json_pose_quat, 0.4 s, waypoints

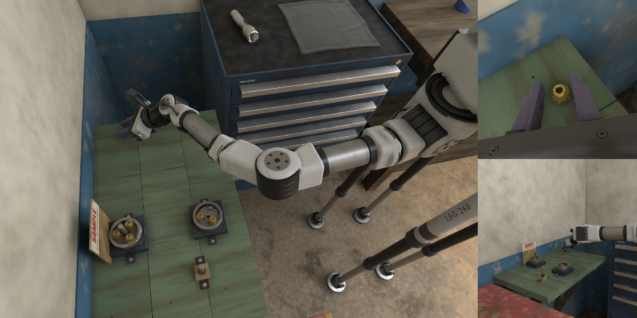R 977 -296 35, 77 -23 -59, -29 -96 0, 32. Camera 765 321 786, -15 -51 -85, -98 18 6
{"arm": {"position": [0.977, -0.296, 0.035], "rotation": [0.064, 0.883, -0.129, 0.447], "gripper": 0.032}}

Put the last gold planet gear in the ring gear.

{"arm": {"position": [0.980, -0.296, 0.029], "rotation": [0.064, 0.882, -0.129, 0.449]}}
